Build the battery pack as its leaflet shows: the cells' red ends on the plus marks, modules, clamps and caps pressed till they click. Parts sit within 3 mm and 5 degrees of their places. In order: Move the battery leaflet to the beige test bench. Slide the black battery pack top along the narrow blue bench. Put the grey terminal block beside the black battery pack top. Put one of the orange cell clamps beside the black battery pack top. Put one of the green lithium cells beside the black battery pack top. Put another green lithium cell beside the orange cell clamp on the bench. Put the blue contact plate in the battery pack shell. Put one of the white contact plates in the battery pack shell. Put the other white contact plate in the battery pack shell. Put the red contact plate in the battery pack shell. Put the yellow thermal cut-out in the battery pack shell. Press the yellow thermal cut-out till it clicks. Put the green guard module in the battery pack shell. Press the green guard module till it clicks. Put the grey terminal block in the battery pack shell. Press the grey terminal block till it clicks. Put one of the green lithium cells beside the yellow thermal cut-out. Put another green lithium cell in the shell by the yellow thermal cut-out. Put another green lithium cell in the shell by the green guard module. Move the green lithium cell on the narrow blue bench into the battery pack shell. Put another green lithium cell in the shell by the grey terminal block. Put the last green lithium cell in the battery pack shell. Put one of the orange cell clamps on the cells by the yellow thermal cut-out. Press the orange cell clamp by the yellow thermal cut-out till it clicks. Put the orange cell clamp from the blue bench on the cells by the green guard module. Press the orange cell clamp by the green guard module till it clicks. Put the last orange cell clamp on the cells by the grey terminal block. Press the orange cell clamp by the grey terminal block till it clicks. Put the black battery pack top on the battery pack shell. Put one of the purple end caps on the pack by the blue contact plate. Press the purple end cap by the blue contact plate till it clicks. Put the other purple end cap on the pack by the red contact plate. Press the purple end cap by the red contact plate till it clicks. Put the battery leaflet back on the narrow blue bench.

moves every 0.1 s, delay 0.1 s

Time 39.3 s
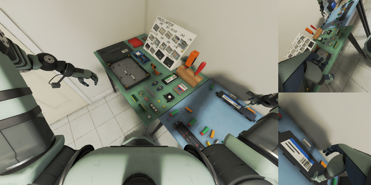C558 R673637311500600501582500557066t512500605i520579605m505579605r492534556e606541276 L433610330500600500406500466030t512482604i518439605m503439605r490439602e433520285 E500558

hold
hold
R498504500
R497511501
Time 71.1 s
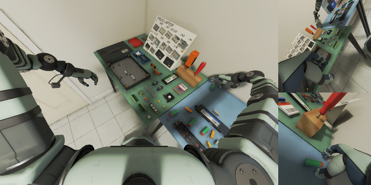C558 R646644355499600500468500595042t512512604i520566605m506567605r492534556e612578280 L432610330500600500406500466030t512482604i518439605m503439605r490439602e433520285 E500558

R497511501500502499500
R498511501
R498511499
R499510499
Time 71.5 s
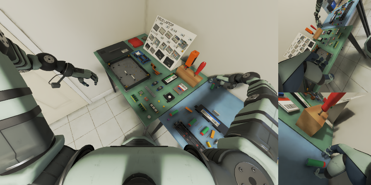C558 R646648356500600500469500595042t512512604i520566605m506567605r492534556e612581281 L433610330500600500406500466030t512482604i518439605m503439605r490439602e433520285 E500558

R498507499
R498503498
hold
hold
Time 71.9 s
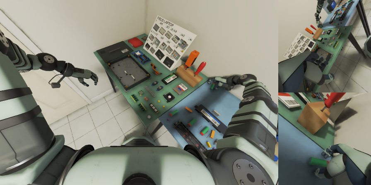C558 R646652356500600500469500595042t512512604i520566605m506567605r492534556e611585281 L432610330500600500406500466030t512482604i518439605m503439605r490439602e433520285 E500558

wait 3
R499498498
hold
hold
R499499498
hold
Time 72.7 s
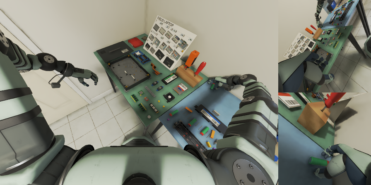C558 R646652356500600500469500595042t512512604i520566605m506567605r492534556e611585281 L433610330500600500406500466030t512482604i518439605m503439605r490439602e433520285 E500558

Rt500503500i500498500m500498500
Rt500506500i500495500m500495500
Rm500495500
Rt500505500i500495500m500495500
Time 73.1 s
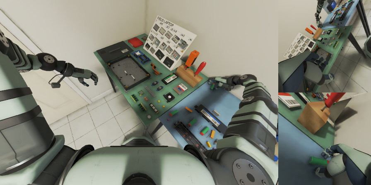C558 R646652355500600500470500595036t512515604i520563605m506564605r492534556e611585281 L433610330500600500406500466030t512482604i518439605m503439605r490439602e433520285 E500558

Rt500504500i500495500m500495500
Rt500504500i500495500m500495500
Rt500504500i500495500m500494500
Rt500504500i500495500m500494500
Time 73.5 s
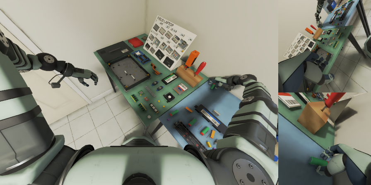C558 R646652355500600500470500595025t512520605i520557605m506558606r492534556e611585281 L433610330500600500406500466030t512482604i518439605m503439605r490439602e433520285 E500558

Rt500505500i500495500m500494500
Rt500505500i500495500m500494500
Rt500499500i500495500m500500499
Ri500495500
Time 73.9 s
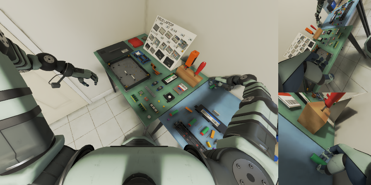C558 R646652355500600500469500595016t513523605i520551605m506553606r492534556e611585281 L433610330500600500406500466030t512482604i518439605m503439605r490439602e433520285 E500558

Ri500495500
Rt500507498i499499499m499496499
Rt501512497i499499499m499494499r500500498
Rt501514496i499497498m500494498
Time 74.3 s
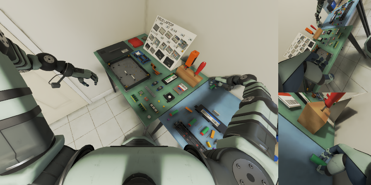C558 R646652355500600500470500595016t512523604i520549606m505552605r492534556e611585281 L433610330500600500406500466030t512482604i518439605m503439605r490439602e433520285 E500558

Rt501512497i499495498r500500497
Rt501510498
Rr500500498
Rr500500498
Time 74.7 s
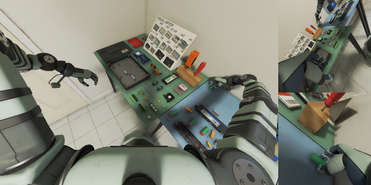C558 R646652355500600500469500595014t513524604i520550605m506552605r492534552e611585281 L432610330500600500406500466030t512482604i518439605m503439605r490439602e433520285 E500558

R498497499
R497487498r500500498
R496478498500501500500
R492479496500505500500r500500498
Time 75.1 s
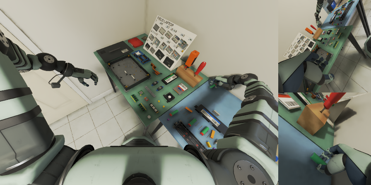C558 R645649355500600500470500595014t513524605i520550605m506552605r492534550e611583281 L432610330500600500406500466030t512482604i518439605m503439605r490439602e433520285 E500558

R489486493500508500500
R490489490500510500500
R492490489500511500500r500501499
R491491489500511500500e487468507
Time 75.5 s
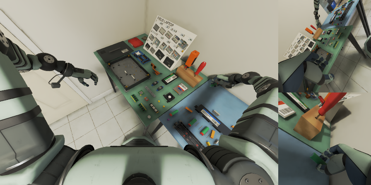C558 R642644353500600500481500598014t513524605i520550605m506552605r492534549e610566283 L432610330500600500406500466030t512482604i518439605m503439605r490439602e433520285 E500558

R489492489500512500500e482470509
R482494486500519500500
R476496481500526500500r500501499
R471498476500530500500
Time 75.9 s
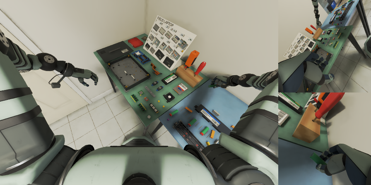C558 R636641348500600501504499600014t513524605i520550605m506552605r492535548e602550286 L432610330500600500406500466030t512482604i518439605m503439605r490439602e433520285 E500558

R467499474500533500500
R466500473499535501500
R466500473499536501500
R466500473500535500500
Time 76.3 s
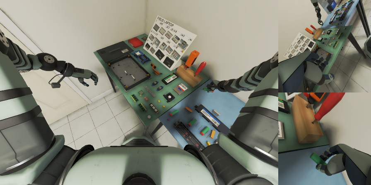C558 R623641338500600500550500586014t513524605i520550605m506552605r492535547e588535288 L433610330500600500406500466030t512482604i518439605m503439605r490439602e433520285 E500558

R467499474500534500500
R475503481500526500500
R487510490500514500500
R496511496
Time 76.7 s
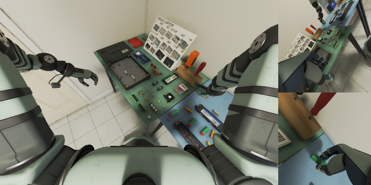C558 R612642329501600501581499559014t513524605i520550605m506552605r492535547e573529292 L433610330501600500406501466030t512482604i518439605m503439605r490439602e434520285 E500558

R500506498499501501500
R500501499
hold
hold
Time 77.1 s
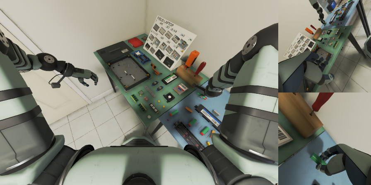C558 R611644329500600500582500557014t513524605i520550605m506552605r492535547e571531293 L433610330500600500406500466030t512482604i518439605m503439605r490439602e433520285 E500558

hold
R500500500
R501501500
hold
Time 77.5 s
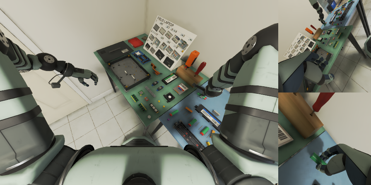C558 R611644329500600500582500557014t513524605i520550605m506552605r492535547e571532294 L433610330501600500406501466030t512482604i518439605m503439605r490439602e433520285 E500558

hold
hold
R501499499501504500500
R501500499501507500500
R501500499501509500500
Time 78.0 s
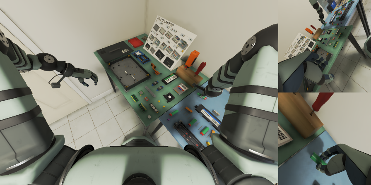C558 R612644329500600500583500556014t513524605i520550605m506552605r492535547e571532294 L433610330501600500406501466030t512482604i518439605m503439605r490439602e433520285 E500558

R501501499500509499500
R501504499t500510497i500496499m499495498r499501500
R500509499
R500511498
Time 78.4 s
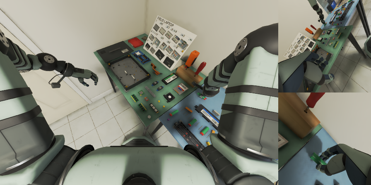C558 R612645329501600501589499546014t513524605i520550605m506552605r492536547e570534296 L433610330501600500406501466030t512482604i518439605m503439605r490439602e433520285 E500558

R500511499
R500511499
R500510499
R500506499
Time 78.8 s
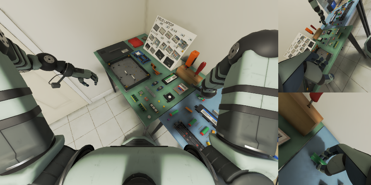C558 R612650329501600501589499546014t513524604i521550605m505552605r491536547e570538298 L433610330500600500406500466030t512482604i518439605m503439605r490439602e433520285 E500558

hold
hold
Rt500505499i499498499m500497499
Rt500499500i500499500m500499500
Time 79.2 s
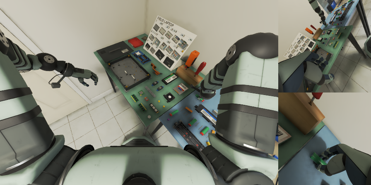C558 R612652329501600501589499546014t513524604i521550605m505552605r491536547e570539299 L433610330501600500406501466030t512482604i518439605m503439605r490439602e433520285 E500558

Ri500501500m500501500
hold
Rt500499500i500502500m500502500
hold
Rt500498500i500503500m500503500
Rm500502500
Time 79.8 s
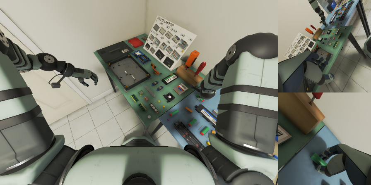C558 R612652329501600501589499546019t512522604i521552606m505554605r491536547e570539299 L433610330501600500406501466030t512482604i518439605m503439605r490439602e433520285 E500558

Rt500499500i500504500r500499504
Rt500501500m500501500r501498505
Rr501498506
Ri499501500
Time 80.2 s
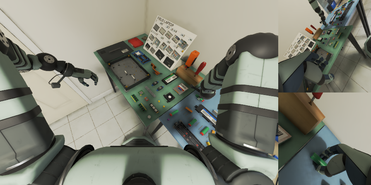C558 R612652329501600501589499546022t512521604i521556605m505556605r492535551e570539299 L433610330501600500406501466030t512482604i518439605m503439605r490439602e433520285 E500558

Rr500499503
hold
hold
R500489499r500500501
R502478498
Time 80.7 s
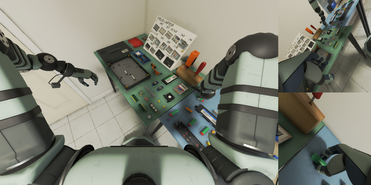C558 R612652329501600501589499546022t512522604i520557605m505556605r492533555e570539299 L433610330501600500406501466030t512482604i518439605m503439605r490439602e433520285 E500558

R510470493
R521470487499500500500
R535479479498499499500
R548491473498498499500
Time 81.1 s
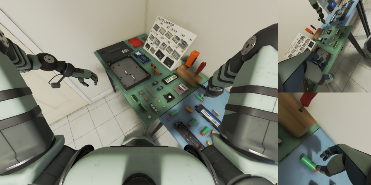C558 R616642326501600500589499546022t512522604i520557605m505556605r492534555e573530292 L433610330501600500406501466030t512482604i518439605m503439605r490439602e433520285 E500558

R555498470497498499500
R557499469497498498500
R555499469497498498500
R554499468497498498500
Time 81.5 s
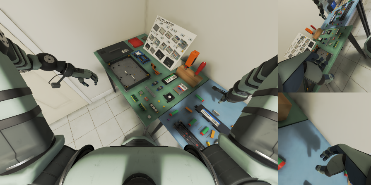C558 R637639315503600496587499549022t512522604i520557605m505556605r492534556e586529285 L433610330500600500406500466030t512482604i518439605m503439605r490439602e433520285 E500558

R554499469498497498500
R555499469498497498500
R554499469497498498500
R554499469497498498500
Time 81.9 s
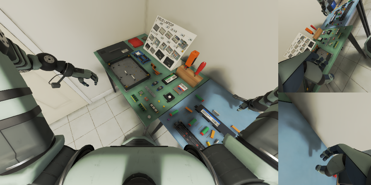C558 R661639302506600493586499552022t512522604i520557605m505556605r492534556e600534277 L433610330501600500406501466030t512482604i518439605m503439605r490439602e433520285 E500558

R554499469497498498500
R552499470497498498500
R546501473498498498500
R536503479498499498500
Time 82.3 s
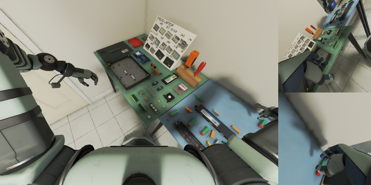C558 R684640289508599488584500554022t512522604i520557605m505556605r492534556e611542269 L433610330500600500406500466030t512482604i518439605m503439605r490439602e433520285 E500558

R520507487
R506510496
R500508499
hold
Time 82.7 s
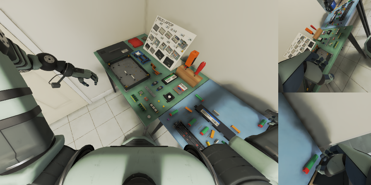C558 R694643283509599486584500555022t512522604i520557605m505556605r492534556e616550266 L432610330500600500406500466030t512482604i518439605m503439605r490439602e432520285 E500558

hold
hold
hold
hold
R498498500
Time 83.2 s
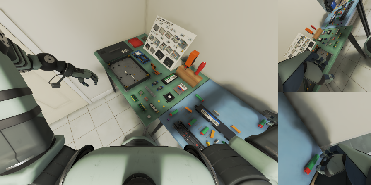C558 R694644283510599486584499555022t512522604i520557605m505556605r492534556e617550265 L432610330500600500406500466030t512482604i518439605m503439605r490439602e433520285 E500558

hold
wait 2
Rt500497500i500504500m500504500
Rt500493500i500507500m500507500
Rt500490500i500510500m500510500
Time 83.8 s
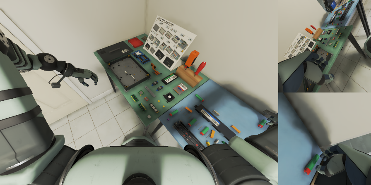C558 R694644284510599486584499555023t512521604i520557605m505557605r492534556e617550265 L432610330500600500406500466030t512482604i518439605m503439605r490439602e433520285 E500558

Rt500489500i500511500m500511501
Rt500489500i500511500m500511500
Rt500488500i500511500m500511500
Rt500488500i500511500m500511500
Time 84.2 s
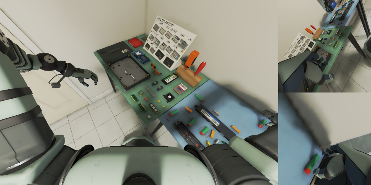C558 R694644284510599486584499555048t512509605i520570606m505570605r492534556e617550265 L432610330500600500406500466030t512482604i518439605m503439605r490439602e433520285 E500558

Rt500489500i500510500m500511500
hold
hold
hold
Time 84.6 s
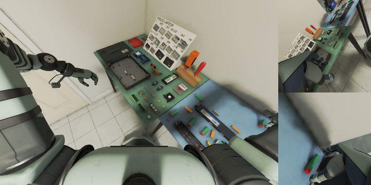C558 R694644284510599486584499555075t512496605i520583606m505583605r492534556e617550265 L432610330500600500406500466030t512482604i518439605m503439605r490439602e433520285 E500558

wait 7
R499502498
R499507498
R500511498
R500512499
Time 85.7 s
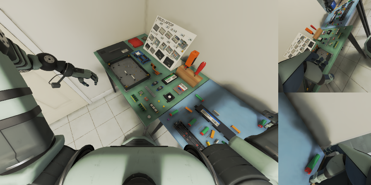C558 R694645283510599486584499555077t512495605i520584606m505584605r492534556e617551265 L432610330500600500406500466030t512482604i518439605m503439605r490439602e433520285 E500558

R499511499
R499511499
R499508499500500500500
hold
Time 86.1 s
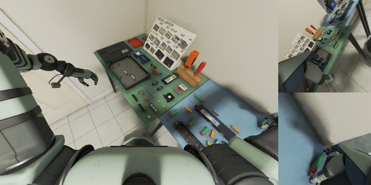C558 R694651283510599486584499555077t512495605i520584606m505584605r492534556e619555265 L432610330500600500406500466030t512482604i518439605m503439605r490439602e433520285 E500558

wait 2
R499499499t500503500i500498500m500496500
Rt500504500i500496500m500495500
Rt500504500m500495500
Rt500504500i500497500m500495500
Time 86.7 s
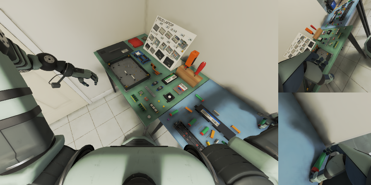C558 R694652283509599486584500555071t512497605i520581606m505581605r492534556e619556265 L432610330500600500406500466030t512482604i518439605m503439605r490439602e433520285 E500558

Rt500504500i500497500m500495500
Rt500504500i500497500m500495500
Rt500501500i500497500m500495500
Rt500498500i500497500m500501500
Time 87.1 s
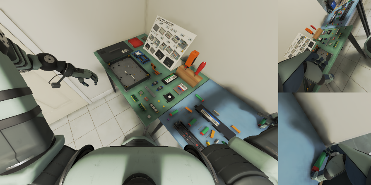C558 R694652283509599486584500555063t512501605i520578606m505576605r492534556e619556265 L432610330500600500406500466030t512482604i518439605m503439605r490439602e433520285 E500558

Rt501500500i500501500m500500499
Rt500506500i501500500m500498500r500500499
Rt500511500i500497500m500495500r500500498
Rt500510500m500495500r500500497
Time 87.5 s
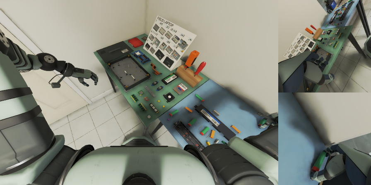C558 R694652283509599486584500555062t513501605i520577606m505575605r492534555e619556265 L432610330500600500406500466030t512482604i518439605m503439605r490439602e433520285 E500558

Rt501510500i499493500m500495500
Ri499490500r500500498
Rt501510500r500500498
Ri499490500r500500498
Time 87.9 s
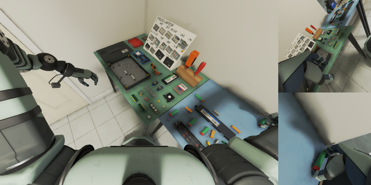C558 R694652283509599486584500555056t512505605i520577605m505569605r492534552e619556265 L432610330500600500406500466030t512482604i518439605m503439605r490439602e433520285 E500558

R499493499r500500498
R498482499500499500500
R490474494500494501500r500500498
R477474484501485503500
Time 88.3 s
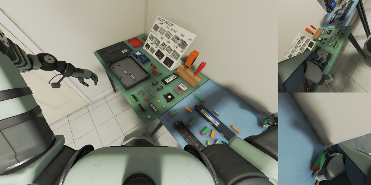C558 R693647283510599486583500556056t512505605i520577605m505568605r492534550e618554265 L432610330500600500406500466030t512482604i518439605m503439605r490439602e432520285 E500558

R464480474502476505500
R454490467502470506500t502511500r500501499
R450497464503467506500t502510500i499491501m500498500
R448499464504465506500
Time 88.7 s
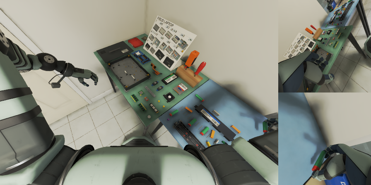C558 R678641273507599491558503581056t512505605i520577605m505568605r492534548e616544261 L432610330500600500406500466030t512482604i518439605m503439605r490439602e433520285 E500558

R450499467504467506500
R454499469504470506500r500501499
R466503477504477505500e509509479
R481510487503487503500e508509481
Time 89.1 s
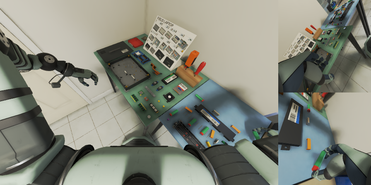C558 R659641260502600499517501599055t513505605i520577606m505567605r492535547e619546253 L432610330500600500406500466030t512482604i518439605m503439605r490439602e433520285 E500558

R492511495
R497506498500499501500
hold
R499499499
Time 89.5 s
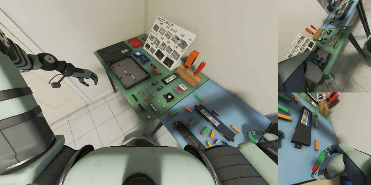C558 R655644259500600501510499600055t513505605i520577606m505567605r492536547e621548248 L432610330500600500406500466030t512482604i518439605m503439605r490439602e432520285 E500558

hold
R500499498502499500500
R501499498505499499500
R502499498507499499500
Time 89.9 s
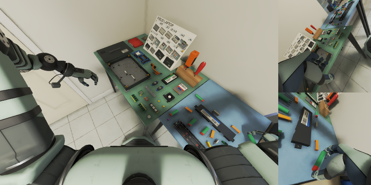C558 R656644258500600503509497600055t513505605i520577606m505567605r492536547e622549248 L432610330500600500406500466030t512482604i518439605m503439605r490439602e433520285 E500558

R502499498509499499500
R501503498507499499500
R500508499
R499512499
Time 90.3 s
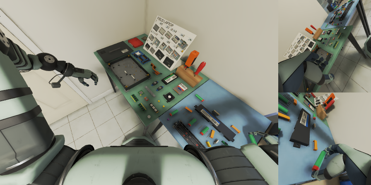C558 R657645258501599513508487599055t513505605i520577606m505567605r492536547e624554243 L432610330500600500406500466030t512482604i518439605m503439605r490439602e433520286 E500558

R499514499
R499511499
R499505499
hold
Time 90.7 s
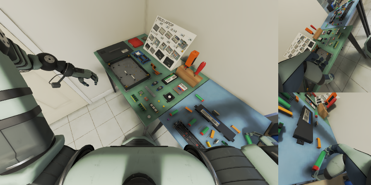C558 R657650258501599513508487599055t513505605i520577606m505567605r492536547e625558242 L432610330500600500406500466030t512482604i518439605m503439605r490439602e433520285 E500558

hold
Rt501507500i499493500r500501500
Rt500502500i500498500r500501500
Rt500499500i500501500r500499500
Rm500501500r500499500
Rt500499500i500501500m500502500
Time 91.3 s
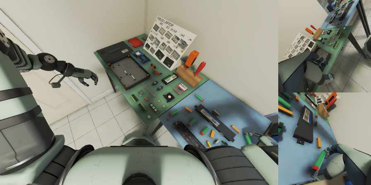C558 R657650258501599513508487599056t513504605i520578605m505567605r492536547e625558242 L432610330500600500406500466030t512482604i518439605m503439605r490439602e433520285 E500558

Rt500499500i500501500
Rt500497500i500503500m500504500
Rt500494500i500504500m500509500r500499502
Rt500494500i500506500m500513500r500499504
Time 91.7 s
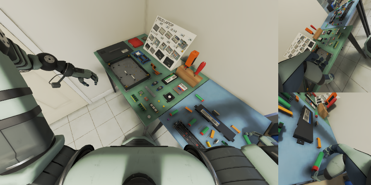C558 R657650258501599513508487599060t513502605i521580605m505569605r492535547e625558242 L432610330500600500406500466030t512482604i518439605m503439605r490439602e433520285 E500558

Ri499503500m500511500r500500506
Rr500499505
Ri500498500r500499504
Ri500498500
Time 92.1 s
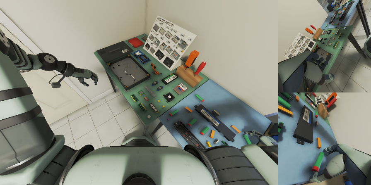C558 R657650258501599513508487599075t513496605i520585605m505582605r492534553e625558242 L432610330500600500406500466030t512482604i518439605m503439605r490439602e433520285 E500558

Ri500498500
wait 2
R499488499
R499476499
R497466500
